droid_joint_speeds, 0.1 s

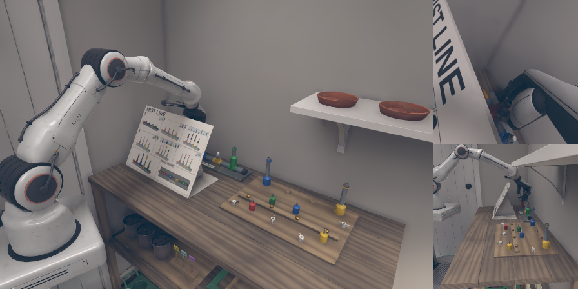R joints -23 42 75 22 40 -62, 722 376 109, 0 0 -100, 61 79 0, 22, tips 21 45 176, 34 88 178, 9 88 178, -14 57 94, -30 56 85. Torso joints 488. Base. Camera 110 -727 639, 52 74 -41, 82 -57 2

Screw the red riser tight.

[-0.02, -0.02, 0.04, -0.06, -0.07, 0.16, 0.87, 0.001, 0.024, 0.000, -0.005, -0.025, 0.000, 0.000, -0.025, 0.000, 0.000, 0.000, 0.000, 0.000, 0.000, 0.000, 0.000, 0.000, 0.000, 0.00]
